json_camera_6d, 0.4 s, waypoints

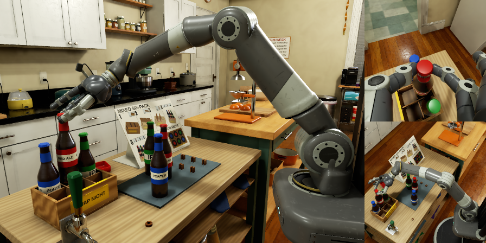R -379 -17 811, -69 67 -26, -50 -19 84, 19, tips 0 -24 175, 30 94 176, 0 19 177, -30 95 176. Base. Camera 475, -1 -97 -23
{"arm": {"position": [-0.379, -0.017, 0.811], "rotation": [-0.513, -0.717, -0.472, -0.505, -0.192, 0.842], "gripper": 0.019, "thumb": [0.000, -0.024, 0.175], "index": [0.030, 0.094, 0.176], "middle": [0.000, 0.019, 0.177], "ring": [-0.030, 0.095, 0.176]}, "base": [0.000, 0.000, 0.000]}

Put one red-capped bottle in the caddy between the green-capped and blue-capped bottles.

{"arm": {"position": [-0.378, 0.006, 0.817], "rotation": [-0.512, -0.718, -0.472, -0.505, -0.193, 0.841], "gripper": 0.004, "thumb": [0.000, -0.003, 0.167], "index": [0.030, 0.094, 0.176], "middle": [0.000, -0.011, 0.163], "ring": [-0.030, 0.095, 0.176]}, "base": [0.000, 0.000, 0.000]}
